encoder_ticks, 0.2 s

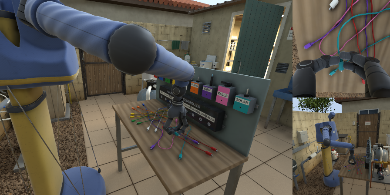R joints 66 59 -85 99 -76 -16 123, 685 -434 75, 0 -1 -100, 99 10 0, 2, tips 0 -15 158, 15 3 159, -15 15 161. Torso joints 869. Base. Camera 278 -1074 550, 31 89 -33, 94 -33 2
2796,2714,1079,3180,1180,1871,3446,2,0,-15,158,15,3,159,-15,15,161,869,0,0,2048

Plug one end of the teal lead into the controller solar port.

2834,2689,1042,3169,1183,1885,3301,0,0,5,145,15,-12,149,-15,-4,151,868,0,0,2048
